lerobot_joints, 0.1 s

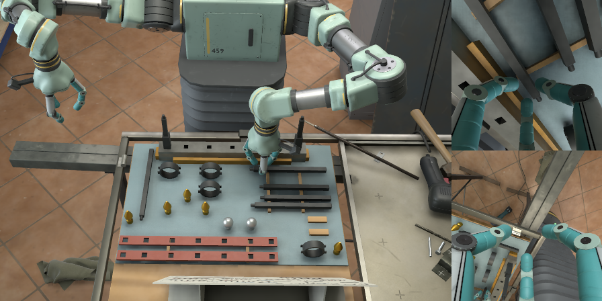R joints 142 72 -120 109 -117 130 -5, 377 -424 246, 0 0 -100, -99 10 0, 46, tips 0 -31 147, 27 16 147, -26 15 147. L joints 103 28 -109 123 -112 86 70, 388 91 58, -1 -1 -100, 100 2 -1, 26, tips 0 21 146, 18 -10 147, -18 -10 146. Torso joints 386. Base. Camera 1276 20 1186, -64 -2 -77, -4 100 0
{"right_j1.pos": 141.6, "right_j2.pos": 72.0, "right_j3.pos": -120.1, "right_j4.pos": 109.3, "right_j5.pos": -116.6, "right_j6.pos": 129.9, "right_j7.pos": -5.4, "right_grip.pos": 32, "right_thumb_x.pos": 0.0, "right_thumb_y.pos": -31.3, "right_thumb_z.pos": 146.7, "right_index_x.pos": 26.8, "right_index_y.pos": 15.6, "right_index_z.pos": 146.8, "right_middle_x.pos": -26.5, "right_middle_y.pos": 15.2, "right_middle_z.pos": 146.6, "left_j1.pos": 102.7, "left_j2.pos": 27.7, "left_j3.pos": -108.9, "left_j4.pos": 123.4, "left_j5.pos": -112.5, "left_j6.pos": 86.3, "left_j7.pos": 69.6, "left_grip.pos": 18, "left_thumb_x.pos": 0.0, "left_thumb_y.pos": 21.3, "left_thumb_z.pos": 146.5, "left_index_x.pos": 18.2, "left_index_y.pos": -10.4, "left_index_z.pos": 146.6, "left_middle_x.pos": -18.2, "left_middle_y.pos": -10.4, "left_middle_z.pos": 146.2, "t1.pos": 386.1, "forward.pos": 0.0, "left.pos": 0.0, "turn_left.pos": 0.0}

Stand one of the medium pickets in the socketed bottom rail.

{"right_j1.pos": 141.5, "right_j2.pos": 72.1, "right_j3.pos": -120.1, "right_j4.pos": 109.4, "right_j5.pos": -116.6, "right_j6.pos": 129.8, "right_j7.pos": -5.3, "right_grip.pos": 32, "right_thumb_x.pos": 0.0, "right_thumb_y.pos": -32.1, "right_thumb_z.pos": 146.8, "right_index_x.pos": 26.4, "right_index_y.pos": 15.9, "right_index_z.pos": 146.9, "right_middle_x.pos": -26.4, "right_middle_y.pos": 16.0, "right_middle_z.pos": 146.9, "left_j1.pos": 101.7, "left_j2.pos": 27.4, "left_j3.pos": -110.2, "left_j4.pos": 123.2, "left_j5.pos": -113.8, "left_j6.pos": 85.0, "left_j7.pos": 70.6, "left_grip.pos": 13, "left_thumb_x.pos": 0.0, "left_thumb_y.pos": 16.8, "left_thumb_z.pos": 146.5, "left_index_x.pos": 14.2, "left_index_y.pos": -8.4, "left_index_z.pos": 146.5, "left_middle_x.pos": -14.7, "left_middle_y.pos": -8.4, "left_middle_z.pos": 146.2, "t1.pos": 387.0, "forward.pos": -0.1, "left.pos": 0.0, "turn_left.pos": 0.0}
